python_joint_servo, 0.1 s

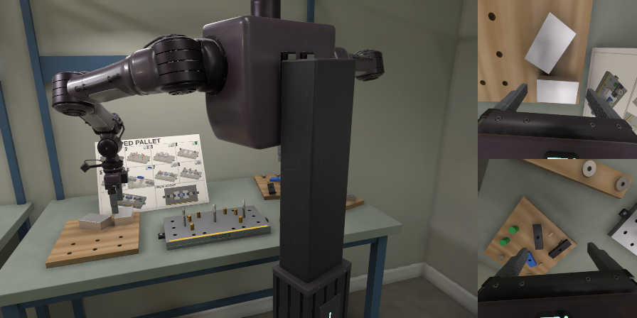R joints 65 90 -79 122 -78 -7 105, 333 -383 189, 0 0 -100, -28 96 0, 110. L joints 78 34 -105 66 -67 -1 8, 556 247 84, 0 0 -100, 90 -43 0, 110. Torso joints 889. Base. Camera -537 547 525, 76 -59 -27, -62 -79 -2
right.servo_j([1.141, 1.574, -1.385, 2.135, -1.360, -0.130, 1.837])
right.gripper.move(0.110)
left.servo_j([1.368, 0.595, -1.827, 1.160, -1.163, -0.014, 0.140])
left.gripper.move(0.110)
torso.move(0.889)
base.move(0.000, 0.000, 0.000)

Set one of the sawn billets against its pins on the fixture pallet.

right.servo_j([1.141, 1.573, -1.384, 2.133, -1.361, -0.130, 1.837])
left.servo_j([1.360, 0.587, -1.829, 1.145, -1.156, -0.013, 0.137])
